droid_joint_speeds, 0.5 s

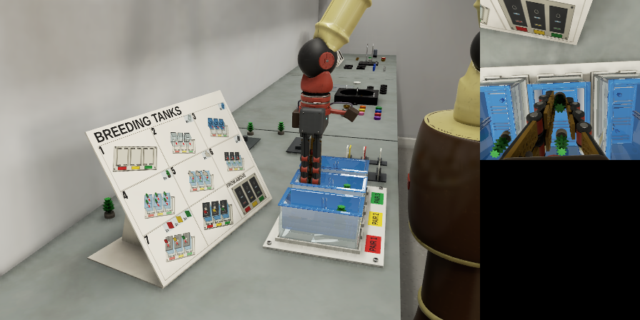R joints -38 13 37 97 1 32 37, 434 314 81, 0 1 -100, -1 -100 -1, 19. Torso joints 277. Base. Camera 299 1265 479, 29 -89 -34, -95 -31 -1

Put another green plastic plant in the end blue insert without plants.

[0.00, 0.00, 0.00, 0.00, 0.00, 0.00, 0.00, 0.78, 0.000, 0.000, 0.000, 0.000]
